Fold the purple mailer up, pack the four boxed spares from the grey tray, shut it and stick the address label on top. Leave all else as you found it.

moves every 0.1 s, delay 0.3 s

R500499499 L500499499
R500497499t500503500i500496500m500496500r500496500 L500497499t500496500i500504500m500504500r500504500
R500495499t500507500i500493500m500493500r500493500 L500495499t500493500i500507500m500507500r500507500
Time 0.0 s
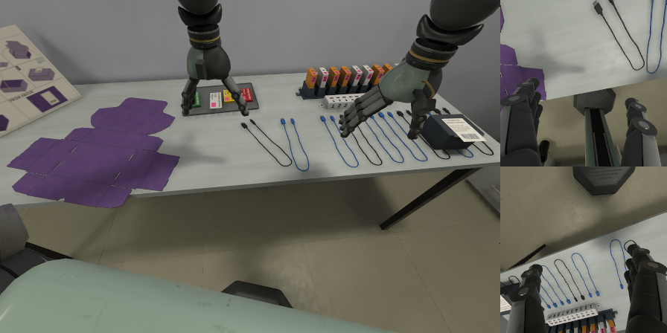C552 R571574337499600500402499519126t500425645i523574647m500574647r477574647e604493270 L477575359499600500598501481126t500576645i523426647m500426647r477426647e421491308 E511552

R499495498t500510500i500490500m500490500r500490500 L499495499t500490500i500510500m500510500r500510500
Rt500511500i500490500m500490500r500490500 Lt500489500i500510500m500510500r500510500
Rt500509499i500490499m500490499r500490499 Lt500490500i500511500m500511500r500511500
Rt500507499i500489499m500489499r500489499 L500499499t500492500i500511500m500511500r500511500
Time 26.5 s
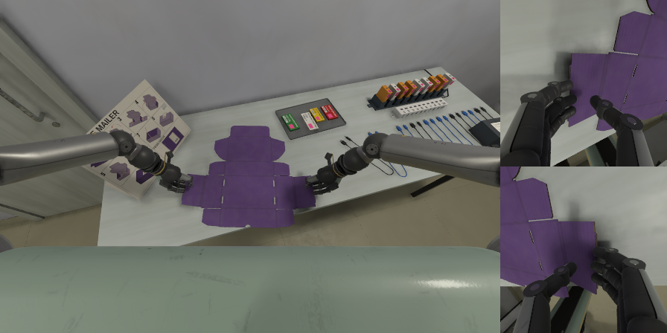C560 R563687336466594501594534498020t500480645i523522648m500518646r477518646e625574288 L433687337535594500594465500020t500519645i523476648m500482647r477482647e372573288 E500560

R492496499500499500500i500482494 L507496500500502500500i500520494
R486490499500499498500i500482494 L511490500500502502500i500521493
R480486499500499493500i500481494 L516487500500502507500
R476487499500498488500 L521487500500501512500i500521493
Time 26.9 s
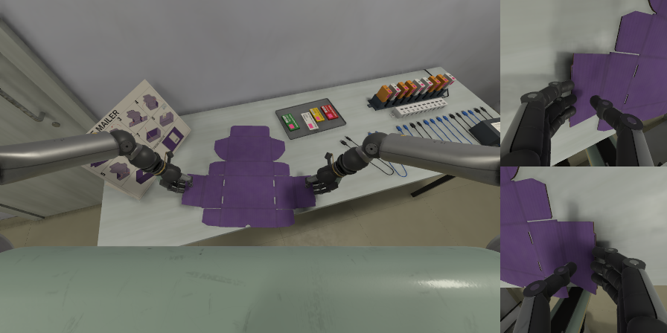C560 R563687336467594501594533497020t500480645i523521647m500518646r477518646e625574288 L432686337533594500594467500020t500519645i523478647m500482647r477482647e372573289 E500560

R474489500499498485500i500479493 L525489499500501515500i500521493
R472491500499498484500i500477492 L527491499499502516500i500522493
R471495500499498484500 L528495499499502517500i500522493
R472499500498498484500i500476492 L528499499499502517500i500522493
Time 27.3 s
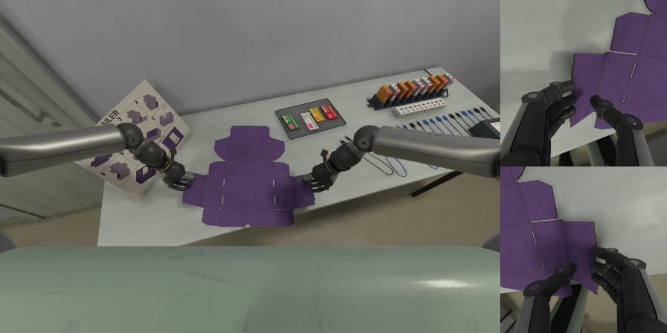C560 R558682336482598502598518497020t500480645i523523648m500518646r477518646e618572297 L436681338519598501598481500020t500519645i523479647m500482647r477482647e377571297 E500560

R473502500498498485500i500478493e445503536 L527502499499502515500e553502536
R476505500498499486500e445499531 L523505500498502514500i500510498e554497532
R482504500499500487500i500498502e446496526 L518504500499501513500i500500502e553495527
R483503500499500487500i500506506e446494521 L517503499500500513500i500493505e553495523
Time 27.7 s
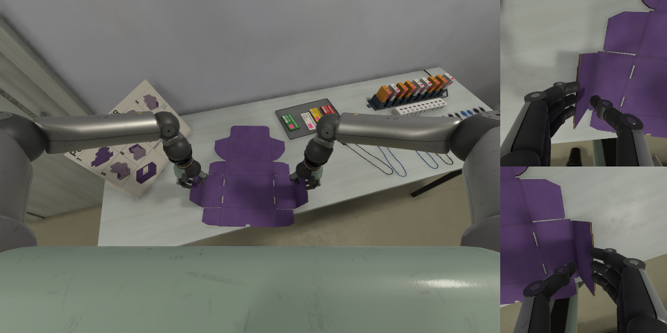C560 R548678337508600501600492497020t500480645i523507641m500518646r477518646e598572313 L446677338492600501600508500020t500519645i523496640m500482647r477482647e396571313 E500560

R488501498499499491500i500514507e457494514 L513500498500500509500i500484507e542496516
R493498498500500496500i500518507m500499500r500499500e477493507 L507498498500500504500i500481507m500501499r500501499e522495508
R503498498500500503500i500520506m500498500r500498500e507493500 L497497498500500497500i500479507e494492500
R514497498500500511500i500520506r500496500 L486497498499500489500i500479506m500504498r500504498
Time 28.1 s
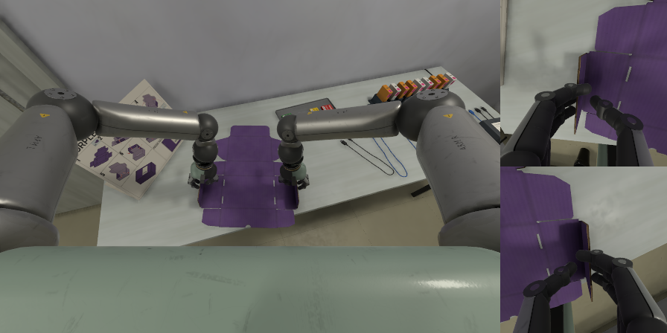C560 R541679335527596500596473498021t500480645i523500640m500519646r477519647e578569320 L454679337473596501596527499021t500519645i523500640m500481647r477481647e416569320 E500560

R524498498500500520500i500520505m500495499r500494499 L476498499499500480500i500480506m500506498r500506498
R529500497500501526500i500520505m500493498 L471500499499500474500i500481505m500508498r500508498
R530503497500501530500i500520505m500491498r500491497 L470504498500499470500i500484504m500508498
R529507497500501532500i500519505m500490498r500490497 L470506498500499469500i500484504m500509498r500509498
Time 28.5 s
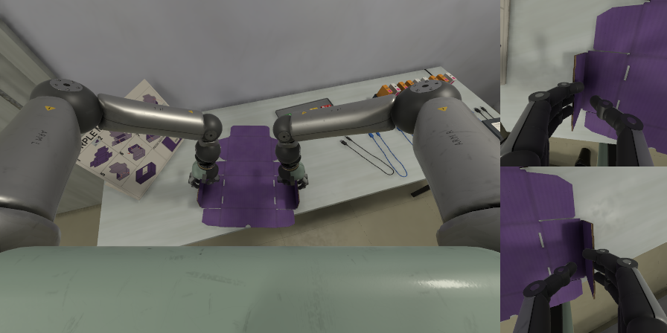C560 R544678336518598500598482499025t500480645i523509644m500523648r477523648e593565317 L450677337482598500598518498025t500519645i523487645m500477647r477477647e402564316 E500560

R526508498500501530500m500490498r500490497 L472506499500499471500i500484504m500510498r500510498
R523505499501500526500m500489497r500489497 L476505500500499475500i500484504m500511497r500511497
R517494508501500519500i500515503m500488496r500488496 L483495508500499481500i500483504m500512497r500512497
R508479520500501512500i500515503m500489496 L492478521500499487500i500484503m500511496
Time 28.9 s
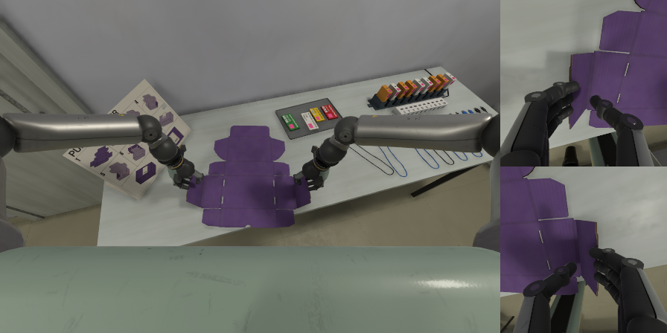C560 R557680336471596500596529498025t500480645i523517646m500522648r477522648e622566295 L437679337529596499596471498024t500519645i523484646m500478648r477478648e374565295 E500560

R496474533500501507500i500505501m500496499r500492497 L505473533500500493500i500490502m500502500r500510497e509488515
R483482539500500501500i500491498m500504501r500503501 L519482538500500499500i500508498m500496501r500498500
R474495539500500497500i500488498m500506502r500506502 L527495539500500503500i500512497m500494502r500494501
R470502539500500495500i500490498 L531503538500500505500i500512497r500494502
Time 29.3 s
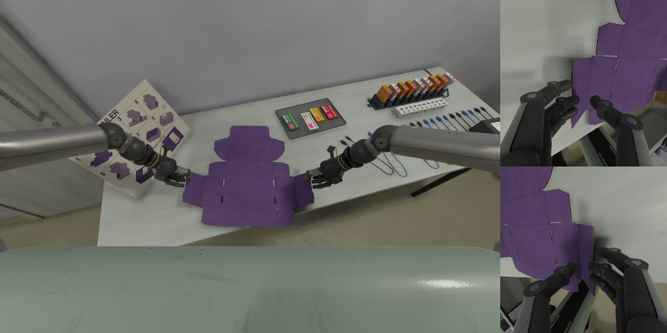C560 R561675342453588501588547499014t500480645i523531649m500512645r477512644e626565291 L434674344547588500588453498013t500519645i523469650m500488645r477488645e372563292 E500560

R474514531500500496500m500503501r500504501 L527515530500500504500m500497501
R480529520 L520530518500499503500r500498501
R487531509 L513531509
R495516502501501499500m500501500 L506515503
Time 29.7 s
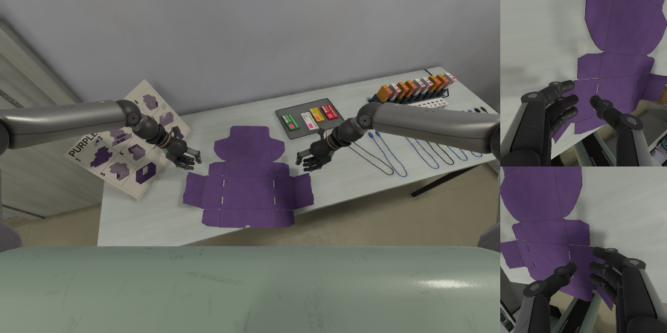C560 R549673358456590501590544499019t500480645i523520647m500517646r477516646e611567304 L446673360544590499590456498019t500519645i523480647m500483646r477483646e386565305 E500560

Ri500499500 L501502499
L499498498501500500500
hold
R499505499 L500505500
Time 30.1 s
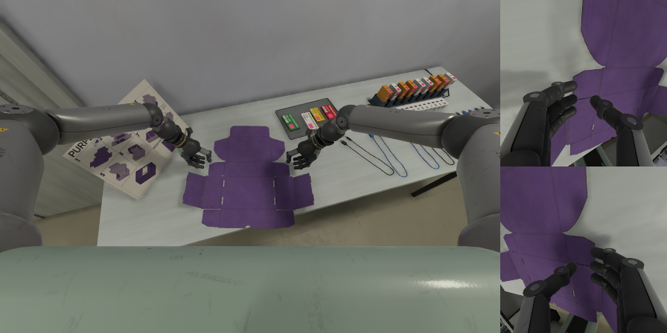C560 R545683363457590501590543498020t500480645i523519647m500518647r477518646e605572307 L450683364542591499591458499019t500519645i523482647m500482647r477482647e393571308 E500560

R499515499500499500500 L500515499
R499522499 L500523498501500500500
R499523498 L500524498
R497518498500500499500 L501518498
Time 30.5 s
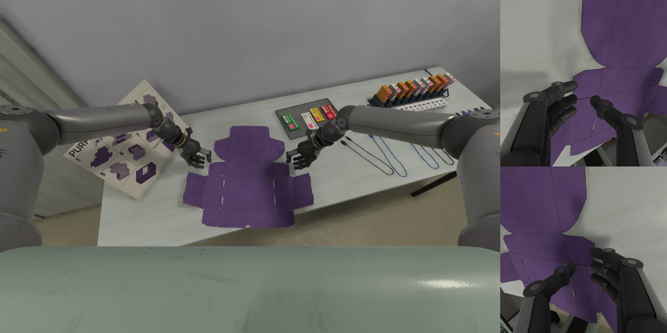C560 R545685363458591501591542498020t500480645i523518647m500518647r477518646e604574308 L450684364542591499591458499019t500519645i523482647m500482647r477482647e394573309 E500560

R495510498 L505510498
R492503499500500500500 L508504498
R492500499 L508500499
R492500499 L508500498
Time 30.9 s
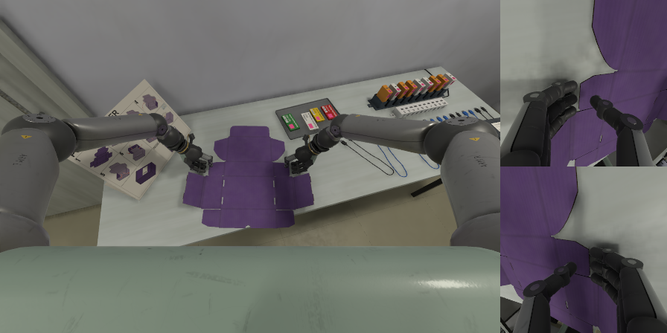C560 R543694362458591500591542499020t500480645i523518647m500518647r477518646e599579309 L451694364543590500590457498019t500519645i523482646m500483647r477483647e398578309 E500560

R492500499 L509500499m500499500r500499500
R491500499 L509501499
L508501499
Rm500497500 Lm500502500
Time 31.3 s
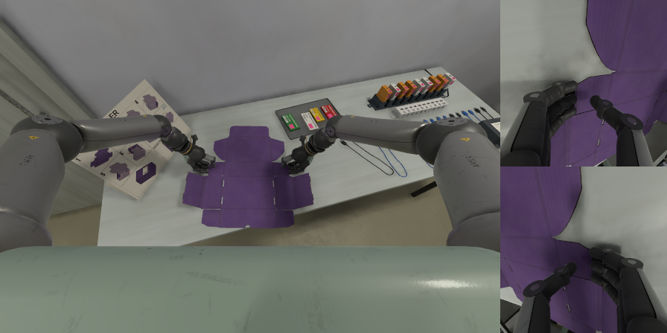C560 R541694363459591501591541498021t500480645i523518647m500519647r477519646e597579310 L453694364542591500591458498020t500519645i523482646m500481647r477481647e399578310 E500560

Ri500497499r500497500 Li500502500m500503500r500503500
Rm500495499r500496500 Li500503500
R494500499i500496499 L506500499m500504500r500504500
R494497499r500495500 L506497499
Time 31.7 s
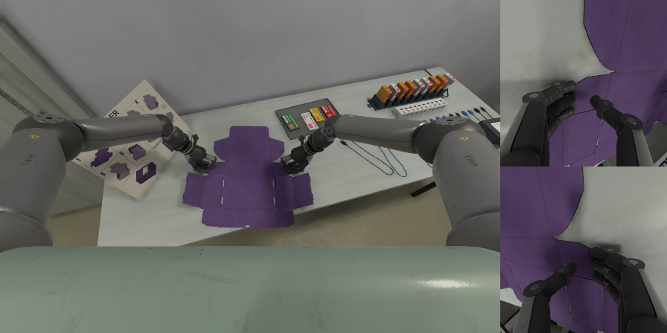C560 R541694363459591501591541498023t500480645i523520647m500521647r477521647e597579311 L454693365541591500591459499022t500519645i523480647m500479647r477479647e399578311 E500560

R494495499i500495499m500494499 L506495499i500504500m500505500r500505500
R494493498r500494499 L506494498i500505499m500506499r500506499
R494491498i500494498m500493499 L506492498i500506498
R494490498i500493498r500493498 L507489498i500507498m500508498r500508498
R493489499m500492498r500492498 L507488499i500507498
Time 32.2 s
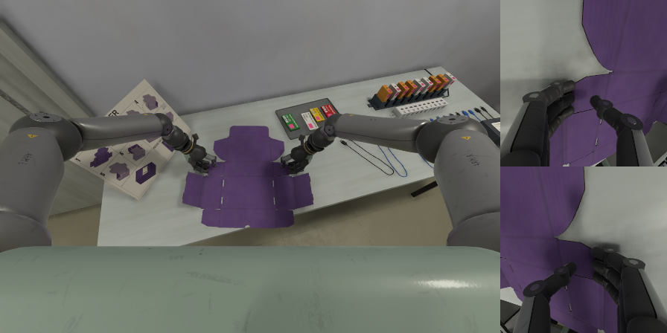C560 R541693362459591500591541498023t500480645i523521647m500521647r477521648e598578309 L454692364541591500591459499023t500519645i523479648m500479648r477479648e398577310 E500560

R492487499i500493498m500492498 L508487499i500508497m500508497r500509498
R490485499i500493498m500492498r500492498 L509485499m500508497r500509497
R488484499i500493498m500492498 L512484499i500507497m500508497
R485483499r500493498 L515483499
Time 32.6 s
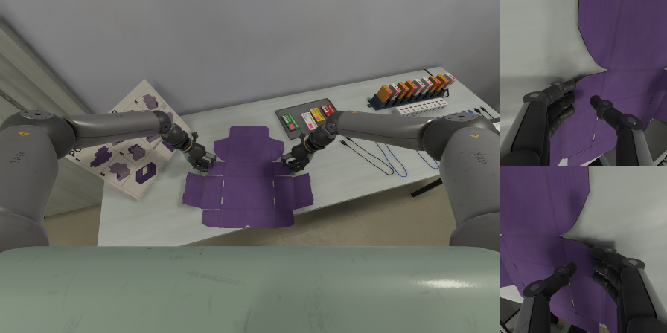C560 R540689363459591500591541498022t500480645i523519647m500519647r477520647e600576310 L454688364541591500591459499022t500519645i523480647m500480648r477480648e396574310 E500560

R482485499m500493498 L518484499i500505498
R479487499r500495498 L521487499
R477490499i500499500m500497499 L523491499i500501500r500503500
R475494499m500499500r500499500 L525494499i500496502m500500501r500501501
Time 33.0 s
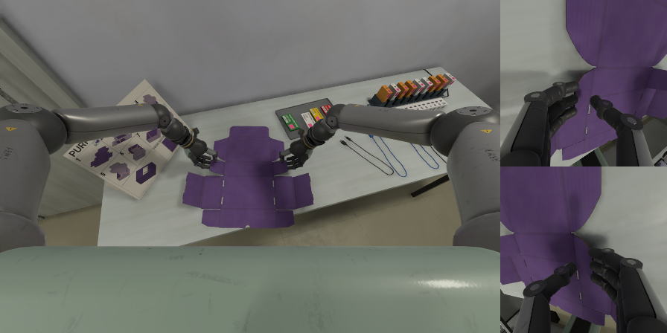C560 R536681363459591501591541499017t500480645i523514645m500515646r477515646e601572311 L458681364541591500591459498016t500519645i523486645m500485645r477485645e395571311 E500560

R473497499i500503501m500502501r500502501 L527497499i500494503m500497502r500498502
R472501499i500506502m500504502r500504502 L528501499i500492504m500495503r500496503
R473505499i500507502m500505502r500505502 L527506499i500491504m500494503r500494503
R476510499i500508503m500507503r500507503 L525511498i500490504m500493503r500493503
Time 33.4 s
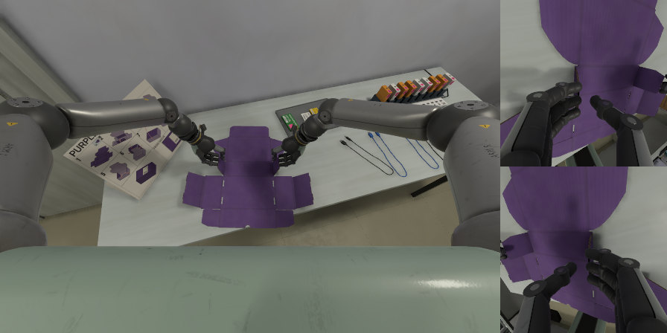C560 R525677363458591500591542499013t500480645i523511644m500511644r477511644e597572313 L470677364542591500591458498013t500519645i523488644m500489644r477489644e399570314 E500560

R479515499i500509503m500508503r500508503 L521516498i500489504m500492503r500492503
R482520499i500510503m500509503r500509503 L517520499i500488504m500491503r500491503
R484520499i500507502m500507502r500506502 L515520499i500494501m500494501r500493501
R487517499i500501500m500504501r500501500 L513516499i500501499r500497500
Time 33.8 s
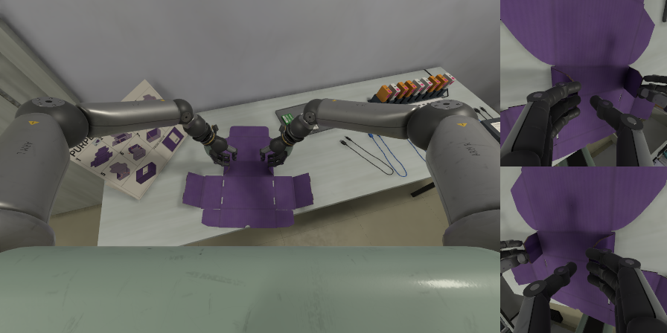C560 R514682363458591500591542499018t500480645i523517647m500516646r477516647e589575316 L480681364542591500591458498018t500519645i523481648m500483647r477484647e406573316 E500560

R492515498i500498499r500499499 L508515497i500504498m500501499r500501499
R495512498i500497499m500500499 L506512497m500502499
R497509499 L504510499i500503499r500502499
R499502499m500499499 L502503499
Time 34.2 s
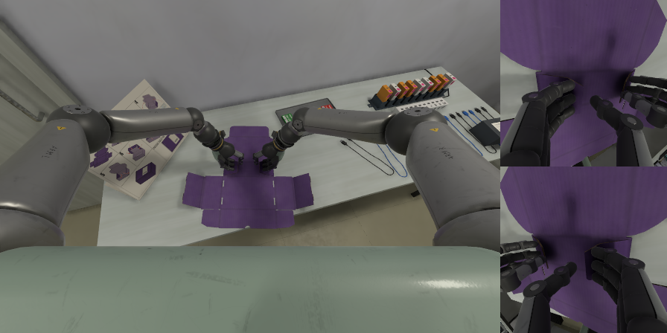C560 R509690363458591500591542499022t500480645i523520647m500520647r477519647e582580316 L485689363542591500591458498021t500519645i523480647m500480647r477480647e413579316 E500560

R501493499m500499500 L498492499r500501500
R506485499501500498500 L495481499
R512480499500500495500m500499500 L492472499
R516481499500500492500 L489465499
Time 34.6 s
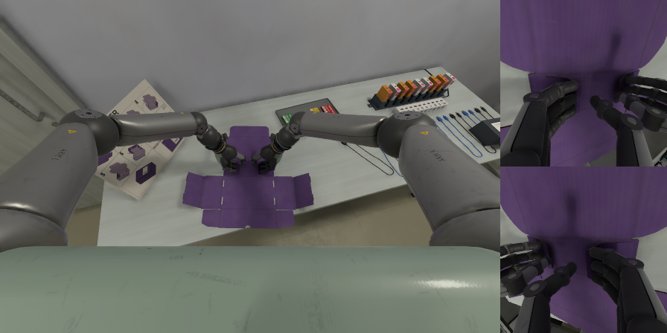C560 R509690363458591500591542499021t500480645i523518646m500519646r477518646e581581316 L485690363542591500591458498020t500519645i523482646m500482646r477482646e414580316 E500560

R519485498500500488500 L485460500
R521490498500500485500 L486463491500495499500t500503500i500498500m500498500r500498500
R520494499500500483500 L491470476500486499500
R519502499499500483500t500501500 L496480463499479498500t500503500i500497500m500497500r500497500
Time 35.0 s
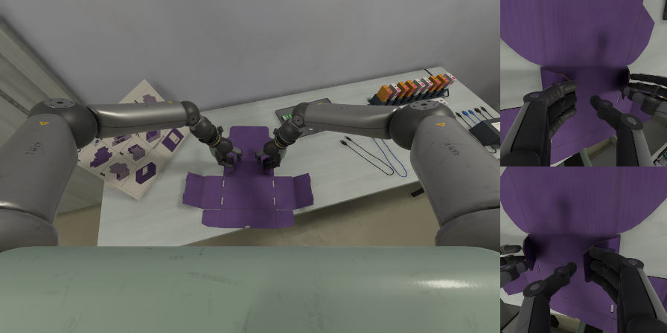C560 R517682363472596501596528499021t500480645i523518646m500519646r477518646e584574318 L480673363542591501591458499020t500519645i523482646m500482647r477482647e405571315 E500560

R516509499500500482500t500505499i500498500m500498500r500498500 L500486458500477499500t500503500i500497500m500497500r500497500
R512510499500500486500t500503500m500497500r500497500 L503491457500477500500e478503483
R506505499500500493500t500503499m500498500r500498500 L506494456500474500500t500503500i500497500m500497500r500497500
Rt500512495i500494498m500493498r500493498 L505496467500479500500t500503500
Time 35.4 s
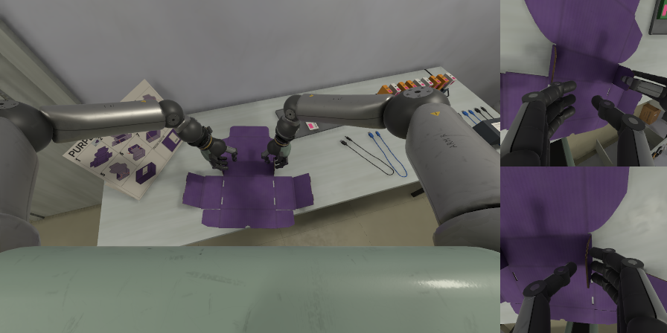C560 R525684363494600500600506499019t500481645i523518646m500518646r477518646e576571321 L478666350542590512587456523025t500522645i523479646m500479647r477479647e389569307 E500560

R501500499t500501500i500498500m500498500r500498500 L504498484i500498500m500498500r500498500
Rt500505498i500498499m500497499r500497499 L502499496
Rt500509496i500495498m500495498r500495498 L500500499499500500500
Rt500497502i500501501m500501501r500501501
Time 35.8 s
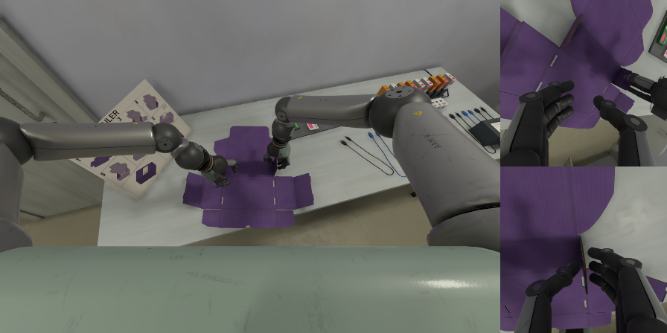C560 R526685363500600500600500499008t500488643i523514646m500513646r477513646e572571322 L480664337537590524577456546031t500525645i523476646m500476647r477477647e384571303 E500560

Rt500501500i500499500m500499500r500499500
Rt500492504i500503502m500503502r500503502
Rt500497502i500499501m500499501r500499501 L504501486501493499500t500502500i500498500m500498500r500498500
R500499499500499500500t500500501i500500501m500499500r500499500 L508503464502480499500
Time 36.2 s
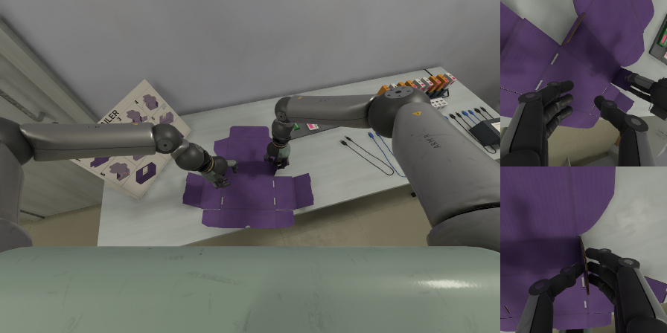C560 R526686363500600500600500499005t500489643i523513646m500512646r477512646e572571322 L480664337537590523577456546032t500526645i523476647m500476647r477476647e385571302 E500560

R499499499t500510496i500494498m500494498r500494498 L511504448502472499500t500503500i500497500m500497500r500497500
Rt500501501i500498500m500498500r500498500 L513504442503469498500t500503500i500497500m500497500r500497500
Rt500502501i500496500m500496500r500496500 L511503455503474498500e526530506
Rt500495502i500502501m500502501r500497501e495498501 L507502474502484499500t500504500i500496500m500496500r500496500e522520507
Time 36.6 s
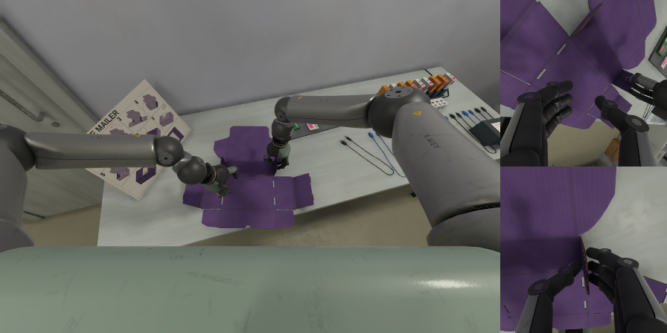C560 R526686363500600500600500500002t500491643i523511646m500510646r477510646e571571322 L483665321530589535559454566037t500528645i523474647m500474647r477474647e386578301 E500560

Rt500497501r500496500 L503502489501492500500i500497500m500497500
Rr500496500 L502503491500495500500
Rt500509496i500495498m500495498r500497498 L501503490500495500500
Rt500521490i500488496m500488496r500491496 L501502490501495500500
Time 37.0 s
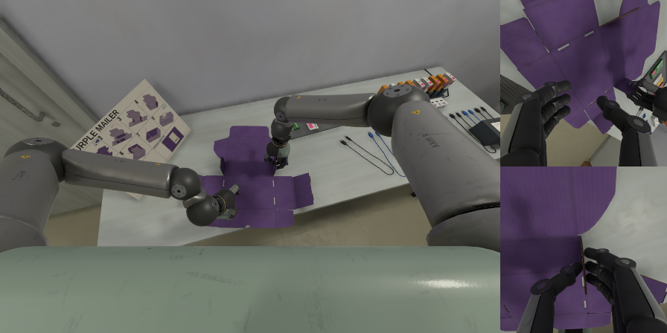C560 R526685363500600500600500500006t500488645i523511647m500511647r477507647e570570322 L485667311523587544541451577044t500531645i523470647m500470647r477470647e393587302 E500560

Rt500530481i500482492m500483492r500486492 L502501490501495500500
R501499499t500527483m500485493r500483491 L502502490501495501500
Ri500485493m500485493r500482491 L503502491501494500500e513530484
L508501490501495499500e507540468
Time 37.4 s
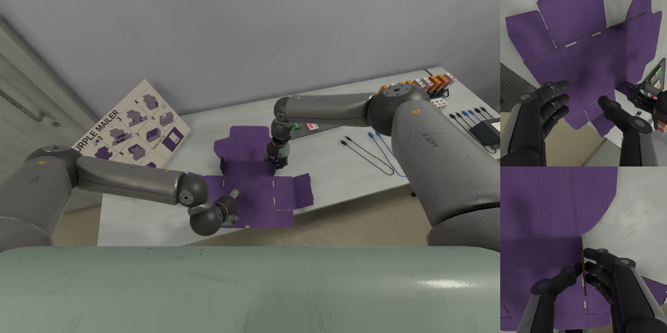C560 R526685363500600500600500500000t500493643i523508645m500507645r477507646e571570322 L485668308520587546535450579045t500532645i523470647m500470647r477470647e397593301 E500560

L508500489501495499500e504551449
Ri500485493r500483491 L498504489501493500500i500499500m500499500r500499500e502548439
L491516484502486501500t500502500i500498500m500498500e501528460
R500498499 L491527479503480501500t500501500i500499500m500499500e504508492
